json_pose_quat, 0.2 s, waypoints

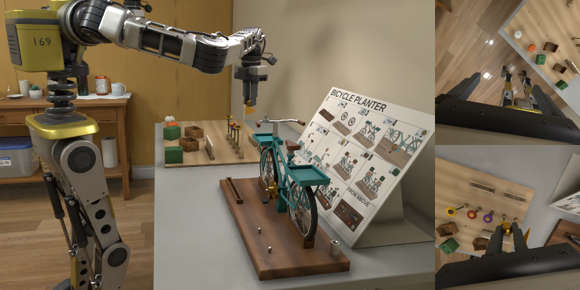R 497 -336 196, 1 0 -100, -1 -100 0, 21. L 354 197 381, 0 0 -100, 0 -100 0, 110. Base. Camera -334 -1144 404, 62 73 -30, 76 -65 1
{"right": {"position": [0.497, -0.336, 0.196], "rotation": [0.001, 1.000, -0.007, 0.006], "gripper": 0.021}, "left": {"position": [0.354, 0.197, 0.381], "rotation": [0.000, 1.000, 0.001, 0.000], "gripper": 0.110}, "base": [0.000, 0.000, 0.000]}

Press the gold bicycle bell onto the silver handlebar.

{"right": {"position": [0.466, -0.372, 0.225], "rotation": [0.000, 1.000, -0.007, 0.002], "gripper": 0.000}}
